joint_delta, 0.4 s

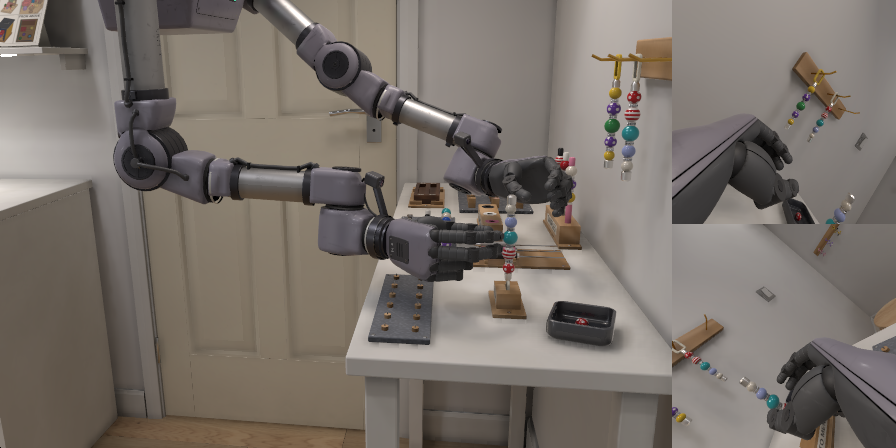R joints -7 0 93 83 27 8, 541 -297 102, 98 18 0, 18 -98 0, 34, tips 15 22 124, 23 72 125, 5 71 125, -11 40 66, -27 37 60. L joints 42 -17 26 101 -43 -51, 619 -186 141, 0 -98 -19, -95 6 -29, 21, tips 15 -29 125, 22 -65 126, 5 -65 125, -12 -65 122, -32 -65 109. Torso joints 621. Base. Camera 481 -1140 338, -17 95 -25, 99 17 -2

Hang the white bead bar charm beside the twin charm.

R535495464495500499501t500500500i500500500r500500500l500500500 L498500504497500503499t500499500i500500500m500500500r500500500l500500500 B500500500
